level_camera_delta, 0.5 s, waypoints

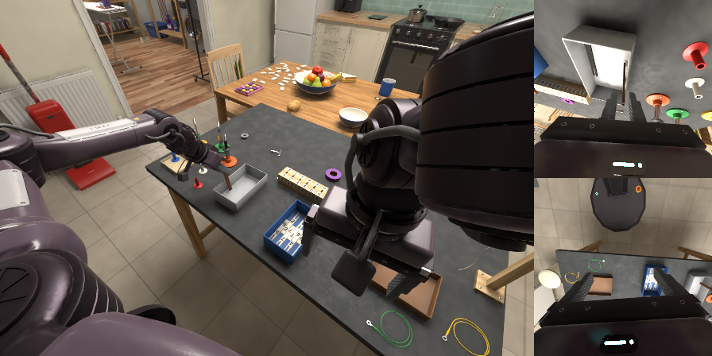R 114 313 144, 0 100 0, -87 0 50, 110. L -149 540 594, 44 84 32, -79 18 59, 20. Camera 634, 0 70 72, 100 0 0

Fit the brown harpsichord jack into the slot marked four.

R500500500500500500500 L501504500500499499500
